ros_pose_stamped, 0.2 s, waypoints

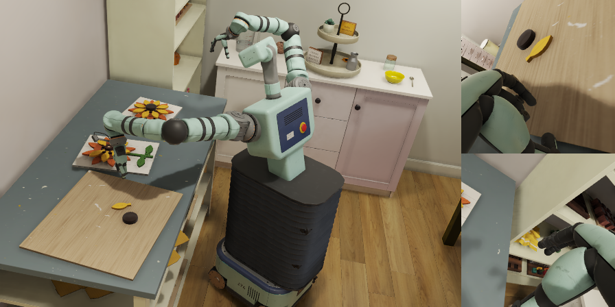R 516 -111 299, 0 0 -100, 100 0 0, 81, tips 13 -10 103, 18 89 104, 3 90 105. L 367 615 38, 0 0 -100, 93 -36 0, 25, tips 13 -14 91, 14 -66 92, 5 -37 62. Base. Camera -817 1557 1173, 49 -67 -56, -77 -63 10
right_pose: {position: {x: 0.5160, y: -0.1107, z: 0.2994}, orientation: {x: -0.707, y: -0.707, z: 0.001, w: 0.002}}
right_gripper: {position: 0.0806}
right_thumb: {thumb_x: 0.0127, thumb_y: -0.0104, thumb_z: 0.1033}
right_index: {index_x: 0.0178, index_y: 0.0890, index_z: 0.1043}
right_middle: {middle_x: 0.0034, middle_y: 0.0896, middle_z: 0.1053}
left_pose: {position: {x: 0.3666, y: 0.6146, z: 0.0375}, orientation: {x: 0.825, y: 0.566, z: -0.001, w: 0.002}}
left_gripper: {position: 0.0249}
left_thumb: {thumb_x: 0.0131, thumb_y: -0.0136, thumb_z: 0.0906}
left_index: {index_x: 0.0135, index_y: -0.0657, index_z: 0.0918}
left_middle: {middle_x: 0.0053, middle_y: -0.0366, middle_z: 0.0619}
base: {forward: 0.0000, left: 0.0000, turn_left: 0.000}

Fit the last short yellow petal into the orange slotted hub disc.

right_pose: {position: {x: 0.5159, y: -0.1107, z: 0.2995}, orientation: {x: -0.707, y: -0.707, z: 0.001, w: 0.001}}
right_thumb: {thumb_x: 0.0126, thumb_y: -0.0103, thumb_z: 0.1033}
left_pose: {position: {x: 0.3265, y: 0.6501, z: 0.0334}, orientation: {x: 0.837, y: 0.547, z: -0.001, w: -0.002}}
left_thumb: {thumb_x: 0.0130, thumb_y: -0.0134, thumb_z: 0.0906}
left_index: {index_x: 0.0131, index_y: -0.0658, index_z: 0.0917}
left_middle: {middle_x: 0.0053, middle_y: -0.0366, middle_z: 0.0618}
